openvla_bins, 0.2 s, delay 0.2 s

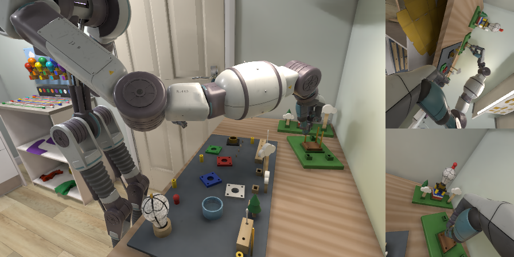R 422 1 737, 16 88 44, 82 -37 44, 0, tips 21 47 153, 25 68 155, 9 55 79. L -77 -94 907, 6 -27 -96, -64 -75 17, 119, tips 21 14 152, 30 -130 154, 6 -130 154. Base. Camera 415, -7 -91 -40

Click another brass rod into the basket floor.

128 130 129 128 128 128 0 129 130 128 128 127 128 128 129 128 128 128 128 128 128 128 255 128 128 128 128 128 128 128 128 128 128 128 128
